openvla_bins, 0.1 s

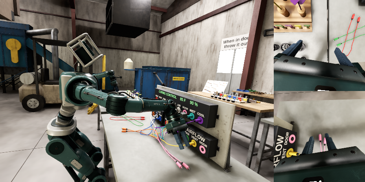R 233 268 651, 30 90 -33, -81 6 -59, 38. L -212 0 1465, 32 93 19, 10 17 -98, 110. Base. Camera 469, 5 -99 -16

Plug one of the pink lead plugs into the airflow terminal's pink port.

130 139 129 128 134 128 88 128 128 128 128 128 128 255 128 128 128
